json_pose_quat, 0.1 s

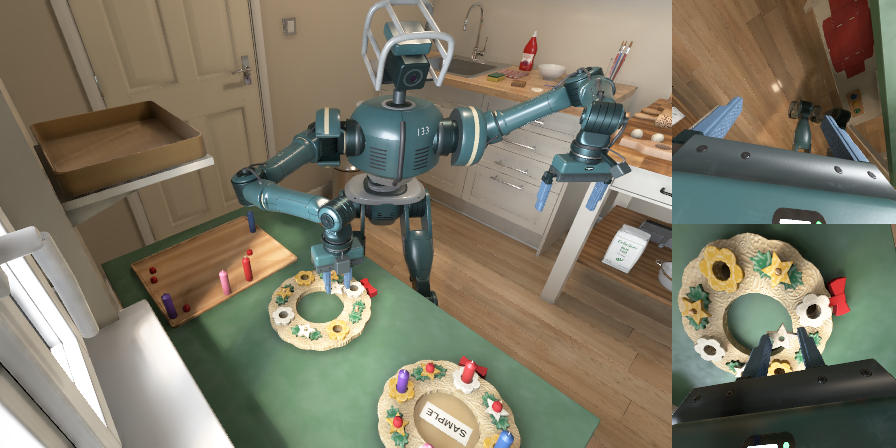R 498 -188 70, -1 0 -100, -31 95 0, 37. L 408 349 236, 0 0 -100, 0 -100 0, 110. Base. Camera 1138 -190 705, -82 0 -58, 0 100 -1
{"right": {"position": [0.498, -0.188, 0.070], "rotation": [0.005, 0.156, -0.988, 0.000], "gripper": 0.037}, "left": {"position": [0.408, 0.349, 0.236], "rotation": [0.001, -1.000, -0.001, 0.000], "gripper": 0.110}, "base": [0.000, 0.000, 0.000]}

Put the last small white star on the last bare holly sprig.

{"right": {"position": [0.526, -0.155, 0.068], "rotation": [0.002, 0.148, -0.989, 0.000], "gripper": 0.029}}
